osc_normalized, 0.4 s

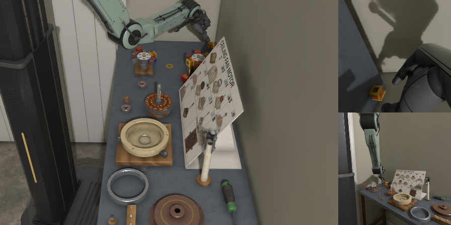R 453 588 84, 55 17 -82, -30 95 0, 25, tips 19 26 149, 20 87 150, 8 52 90, -13 48 80. Base. Camera 506 -1028 1019, -9 74 -66, 98 17 5

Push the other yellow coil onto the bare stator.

[0.137, 0.131, -0.084, 0.022, -0.050, -0.037, 0.57, 0.000, 0.000, 0.000, 0.000, 0.000, 0.000, 0.000, 0.000, 0.000, 0.000, 0.000, 0.000, 0.000, 0.000, 0.000]
